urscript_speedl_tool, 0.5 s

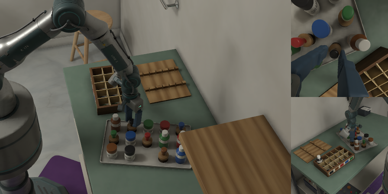R -21 1362 1194, -1 100 -1, -69 0 73, 34. Base. Camera 1432, 3 72 70, 100 -4 0

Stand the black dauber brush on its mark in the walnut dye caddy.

speedl(in_tool([0.001, -0.004, 0.013, 0.00, 0.00, 0.00]), a=5)
rq_move(197)
set_base([0.000, 0.000, 0.000])
